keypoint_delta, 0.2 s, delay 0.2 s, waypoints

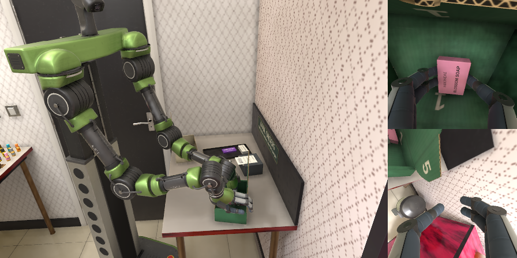R 151 733 746, 77 64 5, 63 -73 -27, 30, tips 0 -24 145, 12 23 146, -12 23 146. L 156 909 1000, 20 98 -6, 20 2 98, 48, tips 0 33 145, 12 -32 146, -12 -32 147. Base. Camera 1797, -3 45 89, 100 6 0

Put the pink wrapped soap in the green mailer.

R501500501497504501503497498t500500500i500501501m500500500 L500509500498500485504501514t500486497i500512498m500513497 B500500500
